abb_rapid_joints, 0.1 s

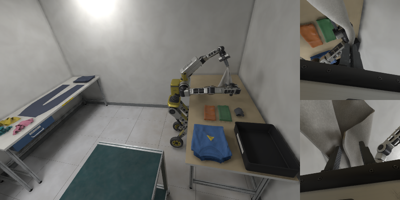R joints 102 11 -127 37 -150 -84 80, 565 17 1038, -25 96 -11, -97 -25 0, 44. L joints 133 17 -91 49 -56 88 112, 531 61 1258, 38 -47 -80, 84 -19 51, 4. Torso joints 300. Base. Camera 148 -1687 1913, -29 79 -54, 96 26 -13
T_ROB_R: MoveAbsJ [101.6,10.6,-127.5,36.9,-149.7,-84.5,79.9], vmax, fine, tool0;
T_ROB_R: g_MoveTo 43.9;
T_ROB_L: MoveAbsJ [133.4,17.3,-91.5,48.7,-56.5,88.3,112.5], vmax, fine, tool0;
T_ROB_L: g_MoveTo 4.5;
Set_torso [300.5];
Set_base [0.0,0.0,0.0];

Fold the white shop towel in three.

T_ROB_L: MoveAbsJ [133.4,17.2,-91.5,48.7,-56.5,88.4,112.3], vmax, fine, tool0;
T_ROB_L: g_MoveTo 2.3;
Set_base [-0.1,-0.1,0.0];
